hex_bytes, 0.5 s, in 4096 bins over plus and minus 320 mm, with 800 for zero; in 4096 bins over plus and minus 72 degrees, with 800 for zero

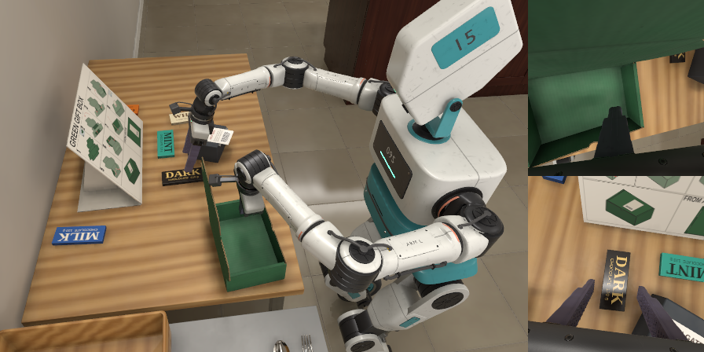R -209 935 997, -30 95 -5, -19 0 98, 78. L -20 891 756, -9 94 33, -25 -34 91, 0. Base. Camera 1018, 3 71 70, 100 -4 0

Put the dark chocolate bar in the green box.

80881495C80C7FD7DD646800800800800800800FFE800800800
